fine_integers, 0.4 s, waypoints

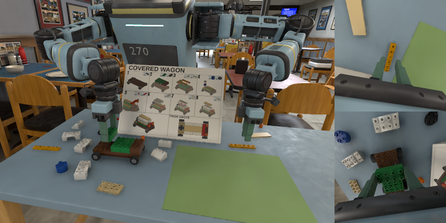R 482 14 81, 0 0 -100, -98 -19 0, 62. L 269 458 50, 1 0 -100, 97 25 1, 26. Base. Camera 982 383 401, -88 -29 -37, -32 95 2
48158,1438,8118,24207,-20000,79,6247,26886,45754,4960,19225,24760,104,2607,0,0,0

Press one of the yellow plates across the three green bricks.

48441,1359,6431,24247,-20045,-24,5251,27221,44937,2474,19397,24616,106,2607,13,1,1
